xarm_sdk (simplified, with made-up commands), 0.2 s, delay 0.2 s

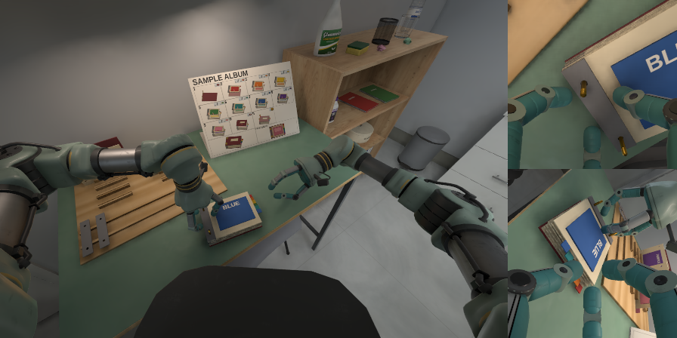R 477 -38 81, -41 85 -33, 68 52 51, 22, tips 0 -19 146, 17 9 147, -16 9 146. L 395 168 44, 0 -3 -100, 43 -90 2, 44, tips 0 30 146, 26 -15 146, -25 -15 146. Base. Camera 107 5 559, 68 4 -73, 5 -100 0
right.set_servo_cartesian([476.6, -37.7, 81.3, 122.9, -52.6, 178.3])
right.set_gripper_position(130)
right.move_thumb(0.0, -19.0, 146.4)
right.move_index(16.7, 9.4, 146.8)
right.move_middle(-16.0, 9.2, 146.5)
left.set_servo_cartesian([394.8, 168.4, 43.9, 178.7, 0.9, 25.4])
left.set_gripper_position(261)
left.move_thumb(0.0, 30.3, 146.2)
left.move_index(25.5, -15.4, 146.2)
left.move_middle(-25.2, -14.9, 146.1)
base.move(0.0, 0.0, 0.0)

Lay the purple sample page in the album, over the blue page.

right.set_servo_cartesian([476.7, -37.8, 81.2, 123.0, -52.6, 178.2])
right.set_gripper_position(129)
right.move_thumb(0.0, -18.6, 146.3)
right.move_index(16.9, 9.4, 146.8)
right.move_middle(-16.2, 9.1, 146.4)
left.set_servo_cartesian([398.7, 178.0, 68.1, 178.5, 0.5, 27.9])
left.set_gripper_position(172)
left.move_thumb(0.0, 19.4, 146.2)
left.move_index(16.6, -9.4, 146.2)
left.move_middle(-16.2, -9.9, 146.1)
base.move(-0.1, 0.0, 0.0)
